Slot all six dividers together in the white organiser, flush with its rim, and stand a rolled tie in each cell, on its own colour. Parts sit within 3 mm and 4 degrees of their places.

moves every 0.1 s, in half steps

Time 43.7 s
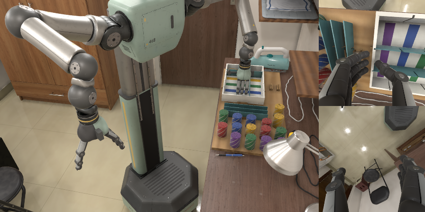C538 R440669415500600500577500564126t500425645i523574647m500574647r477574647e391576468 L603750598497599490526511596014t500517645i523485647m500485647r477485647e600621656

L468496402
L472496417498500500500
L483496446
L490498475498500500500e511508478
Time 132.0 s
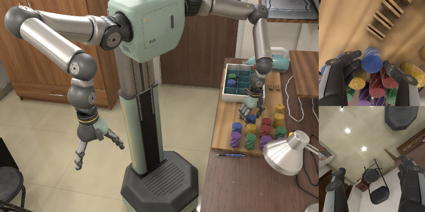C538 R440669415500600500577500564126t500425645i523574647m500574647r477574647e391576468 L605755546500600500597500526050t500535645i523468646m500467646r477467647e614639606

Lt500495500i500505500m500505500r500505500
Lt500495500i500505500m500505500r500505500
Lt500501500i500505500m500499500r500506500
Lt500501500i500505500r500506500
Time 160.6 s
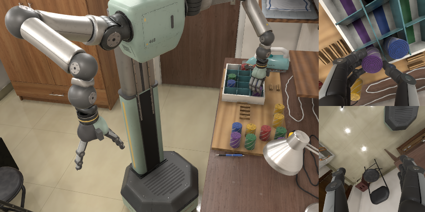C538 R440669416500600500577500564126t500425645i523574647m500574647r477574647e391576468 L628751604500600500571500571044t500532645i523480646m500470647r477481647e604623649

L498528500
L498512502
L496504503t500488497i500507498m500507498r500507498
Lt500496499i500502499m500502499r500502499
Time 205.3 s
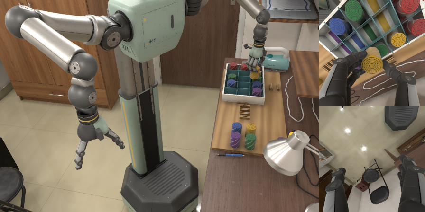C538 R440669416500600500577500564126t500425645i523574647m500574647r477574647e391576468 L630733635500600499582500558045t500532645i523480646m500470646r477481646e586615671

L471502606e444482542
L471508606e454484530
L473516598e461488525
L481526572
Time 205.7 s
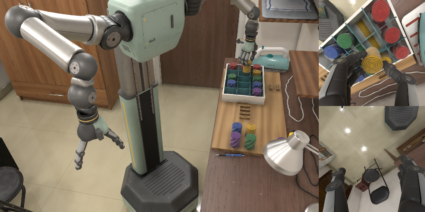C538 R440668416500600500577500564126t500425645i523574647m500574647r477574647e391576468 L624735656500600499582500558045t500532645i523480646m500470646r477481646e575612679

L490530538
L494518515
L497504505
hold
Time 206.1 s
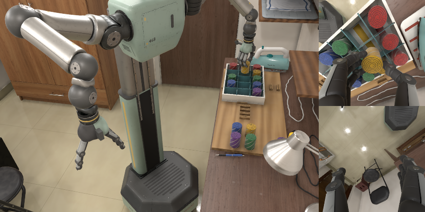C538 R440669416500600500577500564126t500425645i523574647m500574647r477574647e391576468 L623739660500600499582500558045t500532645i523480646m500470646r477481646e575612679

hold
hold
hold
L500514502
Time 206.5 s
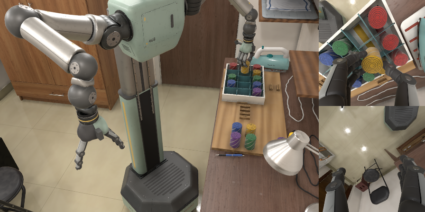C538 R440669416500600500577500564126t500425645i523574647m500574647r477574647e391576468 L623739660500600499582500558045t500532645i523480646m500470646r477481646e575612679

L500534502
L500552500
L498562502
L498550502
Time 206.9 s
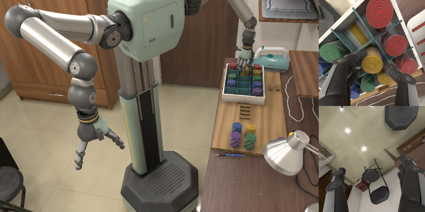C538 R440669416500600500577500564126t500425645i523574647m500574647r477574647e391576468 L623751660500600499582500558045t500532645i523480646m500470646r477481646e582616674

L498528502e529504479
L498514500e522498484
Lt500488497i500507498m500507498r500506498e511498492
L498500500t500496500i500502500m500502500r500502500
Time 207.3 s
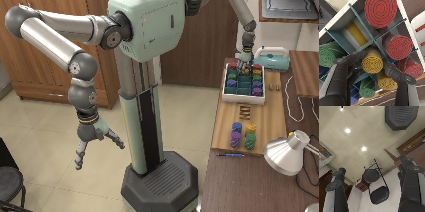C538 R440669416500600500577500564126t500425645i523574647m500574647r477574647e391576468 L623754660500600499582500558045t500533645i523480646m500470646r477481646e586616671

Lt500501500i500499500m500499500r500499500
hold
Li500499500m500499500r500499500
Lt500501500i500499500m500499500r500499500
Lt500503500i500496500m500497500r500497500
Lt500507500i500490500m500493500r500490500
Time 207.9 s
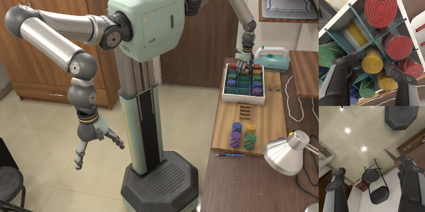C538 R440669416500600500577500564126t500425645i523574647m500574647r477574647e391576468 L623754660500600499582500558050t500535645i523478646m500468646r477479647e586616671

Lt500508500i500485500m500493500r500484499
Lt500505500m500496500r500486500
L498498500t500501500i500493500m500499500r500492500
Lt500498500m500501500
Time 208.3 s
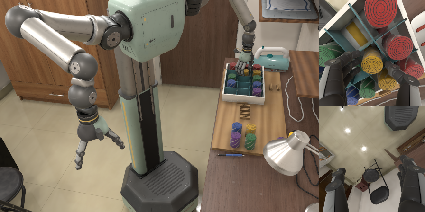C538 R440669416500600500577500564126t500425645i523574647m500574647r477574647e391576468 L623754660500600499582500558061t500541645i523465646m500462646r477464646e586616670

L498496500t500499500i500497500m500499500r500498500
L498480502t500499500
L497462494i500498500
L490460461
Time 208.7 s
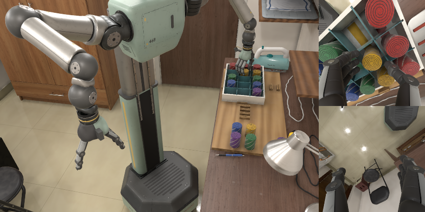C538 R440669416500600500577500564126t500425645i523574647m500574647r477574647e391576468 L623750659500600499582500558061t500540645i523462646m500462646r477463646e584614673

L484466426500498500500
L480478404500496500500
L481492398500496500500
L481498394500496500500
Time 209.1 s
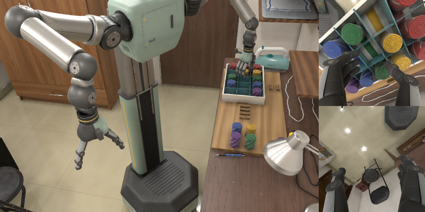C538 R440669416500600500577500564126t500425645i523574647m500574647r477574647e391576468 L620746640501600499580500560061t500540645i523462646m500462646r477463646e585614672

L479500396
L479500398500498500500
L479500396500496500500
L479500398
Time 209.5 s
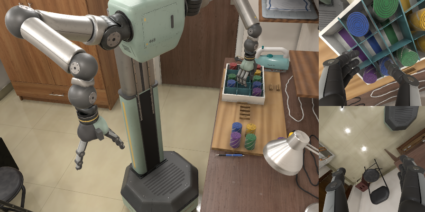C538 R440669416500600500577500564126t500425645i523574647m500574647r477574647e391576468 L615746617501600500579499562061t500540645i523462646m500462646r477463646e594618663

L479500398498496500500
L479500396
L479500396500496500500
L479500396e549522417
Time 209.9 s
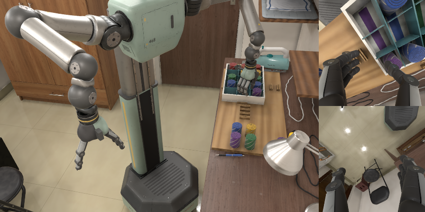C538 R440669416500600500577500564126t500425645i523574647m500574647r477574647e391576468 L611746595501600500577500564061t500540645i523462646m500462646r477463646e604623650

L481500398500496500500e546518409
L481500398e540518408
L480500400500496502500e533520403
L479500396e528518400
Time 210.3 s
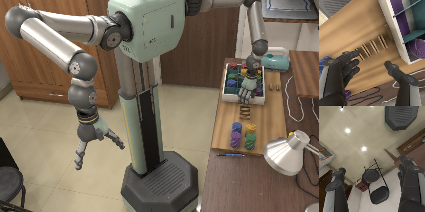C538 R440669415500600500577500564126t500425645i523574647m500574647r477574647e391576468 L607746572500600500575500566061t500540645i523462646m500462646r477463646e613627630

L479500398500498500500e522516399
L479500396498496500500e515514396
L479500398e508514399
L479500398500496500500e500520401
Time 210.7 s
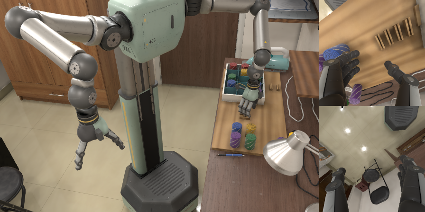C538 R440669415500600500577500564126t500425645i523574647m500574647r477574647e391576468 L603747549500600500574500567061t500540645i523462646m500462646r477463646e616630608

L480500400e494520400
L480500400500496500500e488516401
L481498398e482516402
L480500402500498498500e476512405
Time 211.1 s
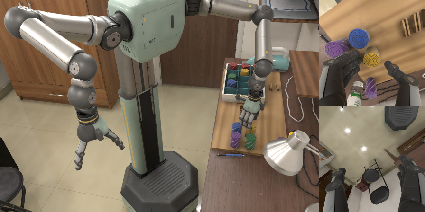C538 R440669415500600500577500564126t500425645i523574647m500574647r477574647e391576468 L598747527500600500572500569061t500540645i523462646m500462646r477463646e614634586

L480500404498496498500e473508407
L486498425e474508429
L490498449
L494500479
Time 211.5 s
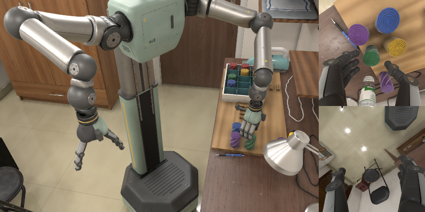C538 R440669415500600500577500564126t500425645i523574647m500574647r477574647e391576468 L595747509501600500571499571061t500540645i523462646m500462646r477463646e608636571

hold
hold
hold
L500498502
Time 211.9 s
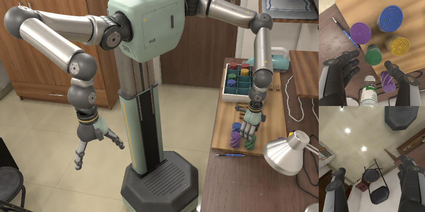C538 R440669416500600500577500564126t500425645i523574647m500574647r477574647e391576468 L595747509501600500571500571061t500540645i523462646m500462646r477463646e608636570

hold
hold
hold
L501498504
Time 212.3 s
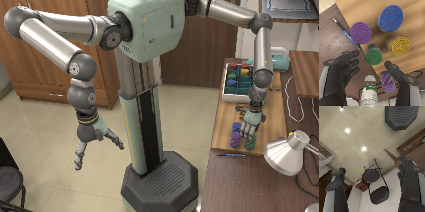C538 R440669415500600500577500564126t500425645i523574647m500574647r477574647e391576468 L595747508501600500571500571061t500540645i523462646m500462646r477463646e608636570

L503498506
hold
hold
hold
L501514506
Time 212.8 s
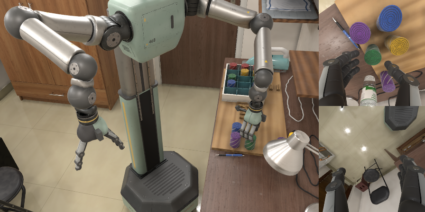C538 R440669415500600500577500564126t500425645i523574647m500574647r477574647e391576468 L595747509501600500571500571061t500540645i523462646m500462646r477463646e608636571

L501530508
L501536508500500502500
L501532504
L500520502500500500500
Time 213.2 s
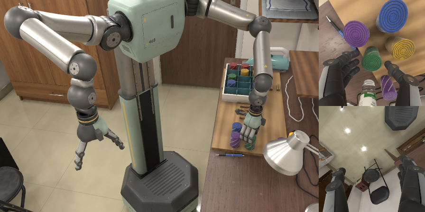C538 R440669415500600500577500564126t500425645i523574647m500574647r477574647e391576468 L595754509500600500571500571061t500540645i523462646m500462646r477463646e607640570

hold
hold
L501498504t500498500i500502500m500502500r500502500
Lt500495500i500505500m500505500r500505500
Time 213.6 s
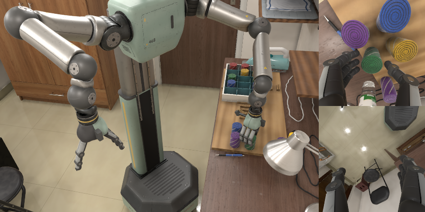C538 R440669415500600500577500564126t500425645i523574647m500574647r477574647e391576468 L595755510500600500571500571060t500540645i523463646m500462646r477463646e606641570

hold
Lt500495500i500505500m500505500r500505500
Lt500495500i500505500m500505500r500505500
Lt500495500i500505500m500505500r500505500
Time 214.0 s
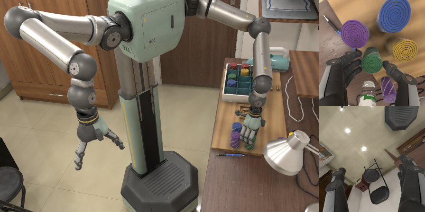C538 R440669415500600500577500564126t500425645i523574647m500574647r477574647e391576468 L595755510500600500571500571049t500534645i523469647m500468646r477469647e607641570

Lt500495500i500505500m500505500r500505500
Lt500499500i500505500m500499500r500505500
Li500505500r500505500
Li500505500r500505500
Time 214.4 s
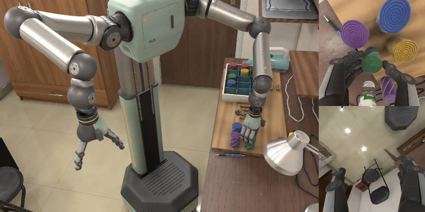C538 R440669415500600500577500564126t500425645i523574647m500574647r477574647e391576468 L595755510500600500571500571048t500533645i523474647m500467647r477475647e607641570

Li500505500r500505500
Li500505500r500505500
Li500505500r500505500
Lt500499500i500501500r500501500
Lt500492498i500502499m500503499r500502499
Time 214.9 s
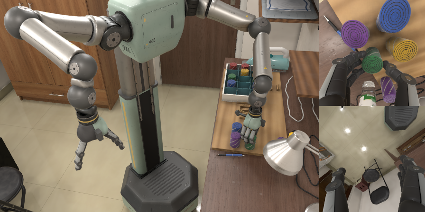C538 R440669415500600500577500564126t500425645i523574647m500574647r477574647e391576468 L595755510500600500571500571049t500534645i523478647m500467646r477479647e607641570

Lt500485496i500505498m500507499r500504498
L500496502t500481495i500508497m500509498r500507497
L498480502t500484496m500508499r500508498
L498458502t500484496i500509498m500509499r500509498
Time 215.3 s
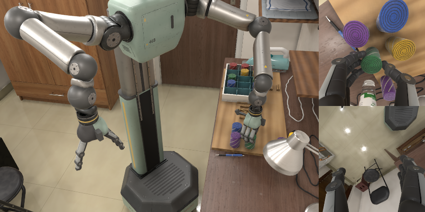C538 R440669415500600500577500564126t500425645i523574647m500574647r477574647e391576468 L595752509500600500571500571044t500530644i523478646m500468646r477479646e607640570

L501428504
L501408508e518450513
L505412528e524446533
L509436555
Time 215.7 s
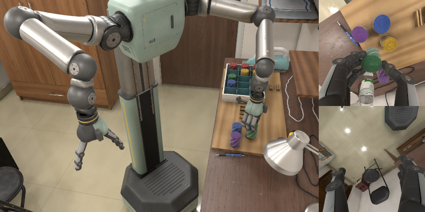C538 R440669415500600500577500564126t500425645i523574647m500574647r477574647e391576468 L596735513500600500571500571044t500530644i523479647m500468647r477480646e611630575

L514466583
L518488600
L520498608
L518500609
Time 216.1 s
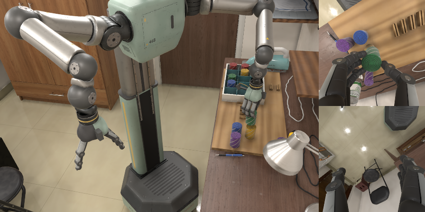C538 R440669415500600500577500564126t500425645i523574647m500574647r477574647e391576468 L600732535500600500571500571044t500530644i523479647m500469647r477480646e616627595

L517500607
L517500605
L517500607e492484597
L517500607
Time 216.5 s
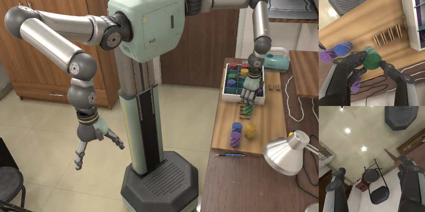C538 R440669415500600500577500564126t500425645i523574647m500574647r477574647e391577468 L604732557500600500571500571032t500523643i523483646m500473646r477484645e616624618

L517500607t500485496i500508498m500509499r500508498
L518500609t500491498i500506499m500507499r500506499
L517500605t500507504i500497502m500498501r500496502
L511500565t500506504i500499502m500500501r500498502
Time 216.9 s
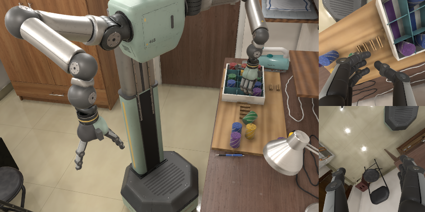C538 R440669416500600500577500564126t500425645i523574647m500574647r477574647e391577468 L607733579500600500570500571021t500517642i523487645m500478646r477487645e609622641

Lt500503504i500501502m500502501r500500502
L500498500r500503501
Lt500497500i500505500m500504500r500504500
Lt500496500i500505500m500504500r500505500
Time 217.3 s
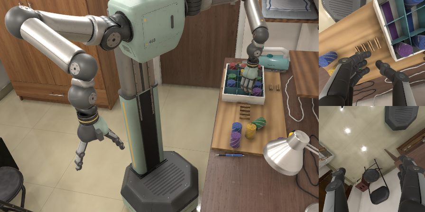C538 R440669415500600500577500564126t500425645i523574647m500574647r477574647e391576468 L608733580500600500571500571019t500518645i523490647m500481646r477489646e608622643

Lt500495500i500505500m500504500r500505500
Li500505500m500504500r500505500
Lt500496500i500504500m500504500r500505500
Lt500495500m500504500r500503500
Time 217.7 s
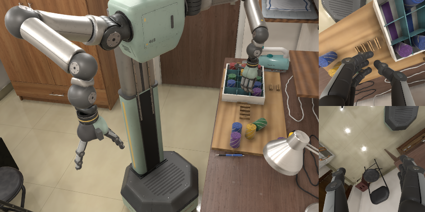C538 R440669416500600500577500564126t500425645i523574647m500574647r477574647e391576468 L608732580500600500571500571010t500513645i523495647m500486646r477495647e608622643

Lt500500501i500494500r500494500
L501500496498506498500t500505500i500489500m500498500r500489500
L503500493495516495500t500509500i500486500m500494500r500487500
L506500489493526493500t500511500i500487500m500490500r500487500
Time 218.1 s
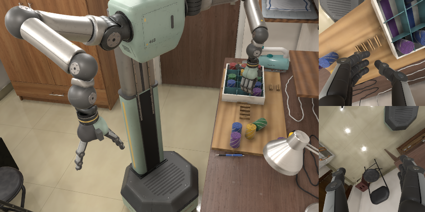C538 R440669415500600500577500564126t500425645i523574647m500574647r477574647e391576468 L608733578502600497576500565015t500517645i523485647m500484646r477485647e608622643

L508500485490530491500t500512500i500487500m500489500r500487500
L509502482489534492500t500513500i500488500m500488500r500487500
L509502480487534494500t500513500i500488500m500488500r500488500
L511500480487534494500t500513500i500488500m500488500r500488500
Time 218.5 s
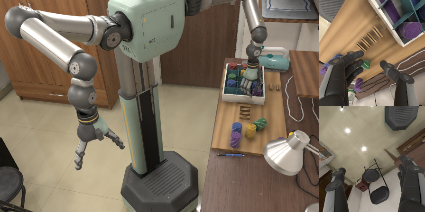C538 R440669416500600500577500564126t500425645i523574647m500574647r477574647e391576468 L611733574505599488590501544042t500531645i523471647m500470646r477470647e607622646

L509500480487534494500t500513500i500488500m500488500r500488500
L509502482487534494500
L509502482487534494500
L511500482485536496500
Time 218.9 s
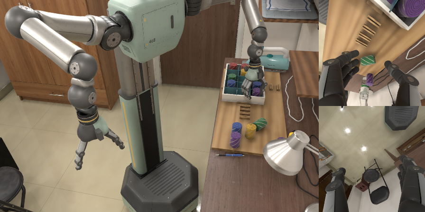C538 R440669416500600500577500564126t500425645i523574647m500574647r477574647e391576468 L613734569505597477598500519062t500541645i523461647m500461646r477461647e605622648

L511500482486534498500
L511502482486534498500
L511502482486534498500
L511500482486534500500
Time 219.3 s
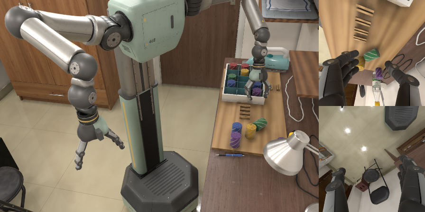C538 R440669416500600500577500564126t500425645i523574647m500574647r477574647e391576468 L615734564498594466600500493063t500541645i523461647m500461646r477460647e605622649

L511500480486534502500
L511502480486534502500
L509502480486534502500
L511502480487534504500
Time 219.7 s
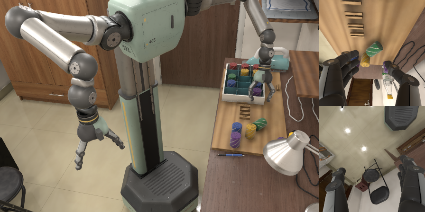C538 R440669416500600500577500564126t500425645i523574647m500574647r477574647e391576468 L618735559486590459594500467063t500541645i523461647m500461646r477460647e606623646

L511502482487534506500
L511502482487534506500e518504463
L511502480487534506500e521502454
L513502478489534506500e518508450
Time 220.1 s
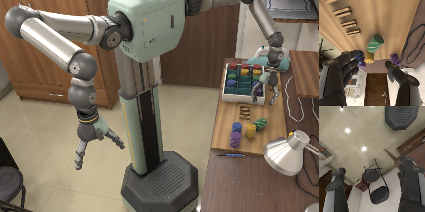C538 R440669416500600500577500564126t500425645i523574647m500574647r477574647e391576468 L620735555470585456583500444063t500541645i523461647m500461646r477460647e610624638

L511506478489534508500e519512442
L511512480489534510500
L513518478489534508500
L509542482491530508500
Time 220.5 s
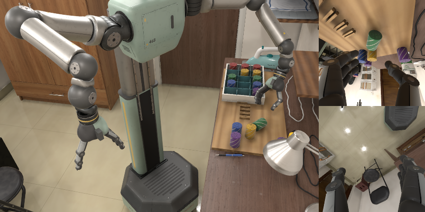C538 R440669416500600500577500564126t500425645i523574647m500574647r477574647e391577468 L623739550454579459566500425063t500541645i523461647m500461646r477460647e614628624

L508564487495524507500
L505566491497514505500
L500554498
L499532504
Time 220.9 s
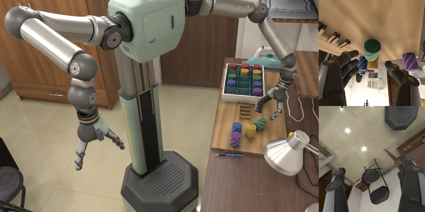C538 R440669415500600500577500564126t500425645i523574647m500574647r477574647e391577468 L623752548447576462559500419063t500541645i523461647m500461646r477460647e615638609

hold
hold
hold
hold
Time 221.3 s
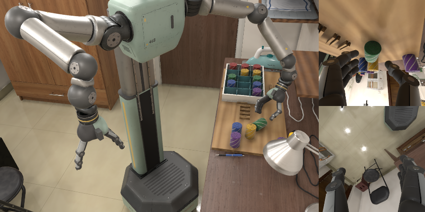C538 R440669416500600500577500564126t500425645i523574647m500574647r477574647e391577468 L623753549448576462559500419063t500541645i523461647m500461646r477460647e614639609

hold
L498498500
L498498500
L498498500
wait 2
